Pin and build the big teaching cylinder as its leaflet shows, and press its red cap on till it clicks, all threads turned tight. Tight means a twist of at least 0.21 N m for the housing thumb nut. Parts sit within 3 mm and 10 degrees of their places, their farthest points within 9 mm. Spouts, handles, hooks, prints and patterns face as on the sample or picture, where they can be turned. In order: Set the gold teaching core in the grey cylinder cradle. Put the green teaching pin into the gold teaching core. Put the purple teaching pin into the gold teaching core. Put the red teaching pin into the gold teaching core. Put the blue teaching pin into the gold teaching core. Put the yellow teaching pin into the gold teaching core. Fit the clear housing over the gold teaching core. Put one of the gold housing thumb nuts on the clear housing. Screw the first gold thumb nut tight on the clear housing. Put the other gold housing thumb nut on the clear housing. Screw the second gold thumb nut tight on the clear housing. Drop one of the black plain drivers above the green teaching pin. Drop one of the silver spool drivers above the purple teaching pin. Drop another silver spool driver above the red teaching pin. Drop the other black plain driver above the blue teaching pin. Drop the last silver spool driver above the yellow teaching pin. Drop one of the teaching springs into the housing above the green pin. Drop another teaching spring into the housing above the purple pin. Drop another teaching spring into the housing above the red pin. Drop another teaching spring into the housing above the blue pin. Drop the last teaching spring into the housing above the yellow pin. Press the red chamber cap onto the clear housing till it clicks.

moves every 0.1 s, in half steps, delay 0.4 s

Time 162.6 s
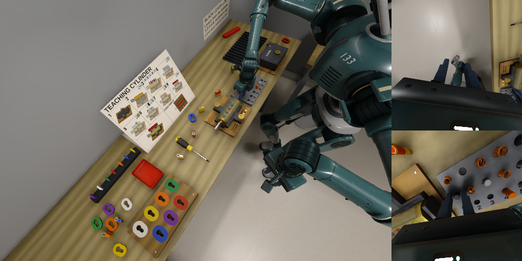C562 R550702410500600501577499564021e570604468 L553655285500600500456500590037e617618251

hold
hold
hold
hold
hold
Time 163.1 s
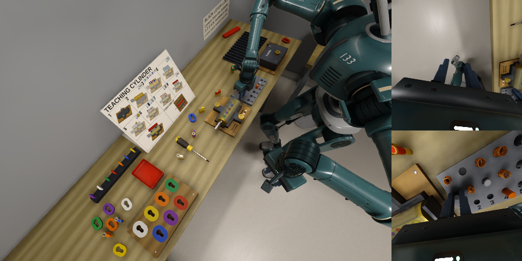C562 R550702410500600501577499564013e570604468 L553655285500600500456500590037e617619251

R500488500
R500474500
R500448500
R502428500
R502408500
R500402498
R490402484
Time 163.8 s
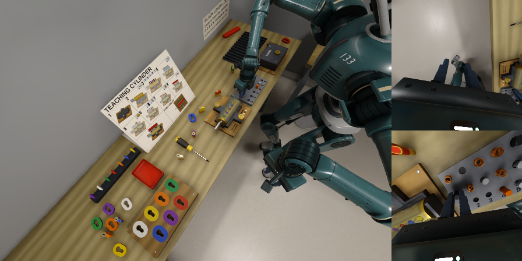C562 R550698410500600501577499564012e571603469 L553655285500600500456500590037e617619251

R477412466
R461440443
R449472425
R440494417
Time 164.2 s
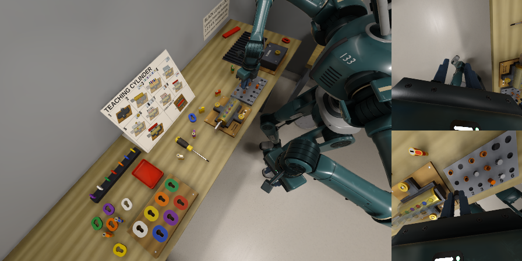C562 R550679409500600501577499564012e575594472 L553655285500600500456500590037e617619251

R438498413498500502500
R438500415
R440502415
R442504419
